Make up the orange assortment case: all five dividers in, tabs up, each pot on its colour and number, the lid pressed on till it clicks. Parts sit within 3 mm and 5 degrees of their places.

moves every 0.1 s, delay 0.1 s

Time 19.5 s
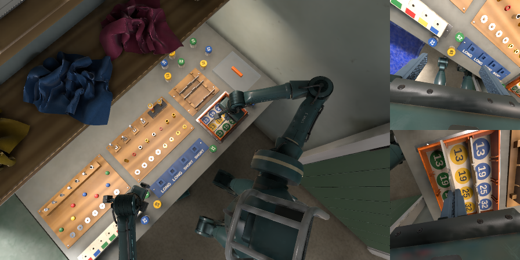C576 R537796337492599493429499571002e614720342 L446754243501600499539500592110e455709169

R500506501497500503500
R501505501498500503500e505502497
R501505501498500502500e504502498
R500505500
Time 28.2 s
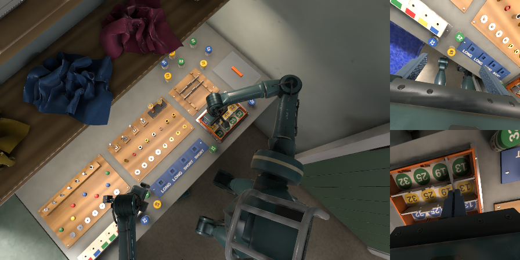C576 R525799333512599488429499429002e593735351 L446754243501600499539500592110e455709169

R500506500
R500506500
hold
hold
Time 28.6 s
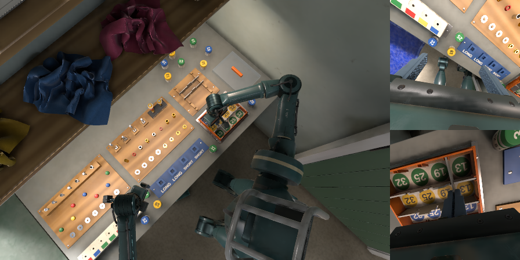C576 R525801333512599488429499429002e592736351 L446754243501600499539500592110e455709169

hold
R500501500501500500511
hold
R500500500500500500500
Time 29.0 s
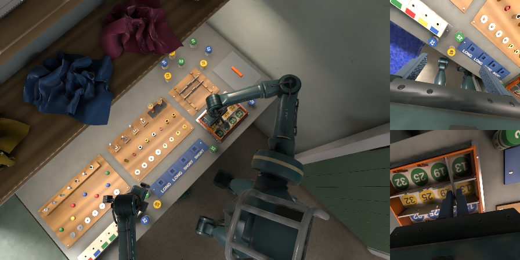C576 R525802333512599488429500429013e592736351 L446754243501600499539500592110e455709169

hold
R500495500
R500487500
R499476502500502500500
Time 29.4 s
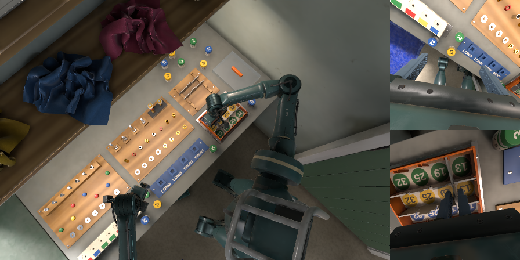C576 R525799333512599488429500429013e593736351 L446754243501600499539500592110e455709169

R497466505499505500500
R490468517498518499509
R480482535496537497500
R472494549493550497500
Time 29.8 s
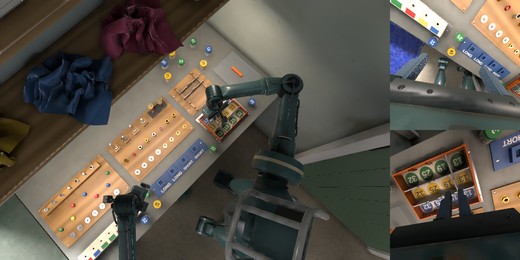C576 R520787341509598482412499452022e591735352 L446754242501600499539500592110e455709169

R469499554492554498500
R469499554493555500500
R469498553494553501500
R471498549495548502500
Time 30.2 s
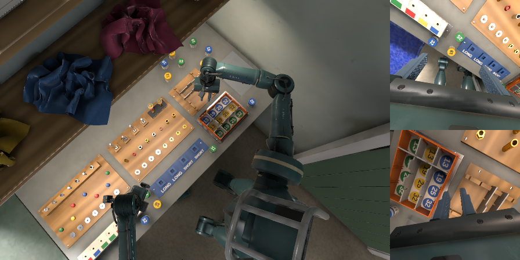C576 R508787363491595470404499528022e584738353 L446754243501600499539500592110e455709169

R475499542496541503500
R482500532497530503500
R488500521499519502500
R493500511500510501500
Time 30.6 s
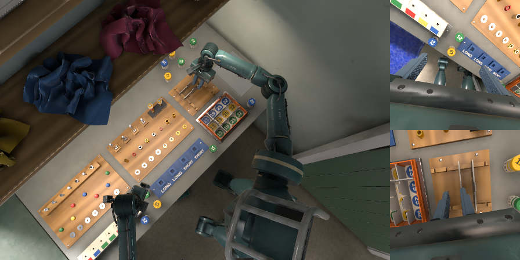C576 R500786377474593473426500568022e579740353 L446754243501600499539500592110e455709169

R497500505
R500500502500501500500
hold
hold
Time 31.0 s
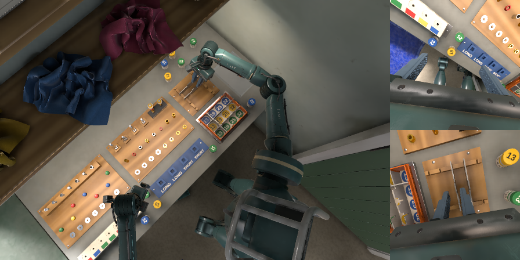C576 R499786378473593474429499570022e578740353 L446754243501600499539500592110e455709169

R496510495
R492521492
R493530493
R496532497
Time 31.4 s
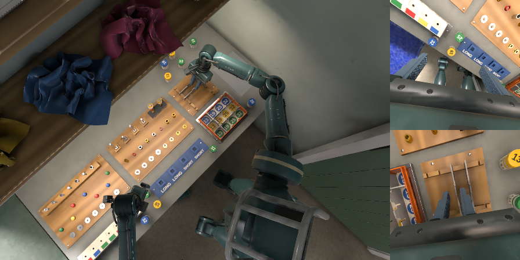C576 R497793376473593474429499570022e577742353 L446754243501600499539500592110e455709169

R499525499e499503499
R500514500500501500478
R500505500
hold
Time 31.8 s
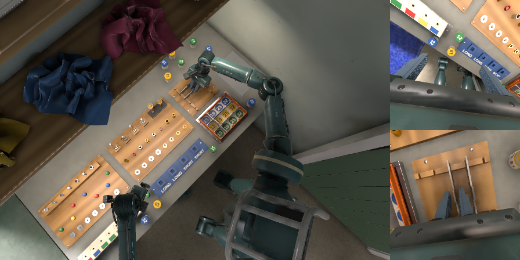C576 R496801376473593474430499571009e577743353 L446754243501600499539500592110e455708169

hold
R500498500
R500492500
R500484500
